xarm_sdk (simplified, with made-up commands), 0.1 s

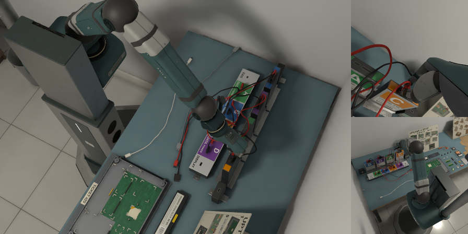R -37 -631 175, -2 0 -100, -15 -99 1, 0, tips 15 37 124, 16 54 126, 6 45 63. Base. Camera -515 -780 1431, 36 28 -89, 49 -87 -7
arm.set_servo_cartesian([-37.4, -630.8, 174.5, 179.6, 1.2, -8.4])
arm.set_gripper_position(0)
arm.move_thumb(14.6, 36.8, 123.9)
arm.move_index(16.2, 54.3, 126.0)
arm.move_middle(6.5, 44.7, 62.8)
base.move(0.0, 0.0, 0.0)

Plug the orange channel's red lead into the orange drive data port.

arm.set_servo_cartesian([-37.4, -630.7, 171.6, 179.6, 1.2, -8.4])
arm.set_gripper_position(3)
arm.move_thumb(18.6, 48.3, 120.1)
arm.move_index(18.3, 41.6, 120.7)
arm.move_middle(6.4, 44.7, 62.8)
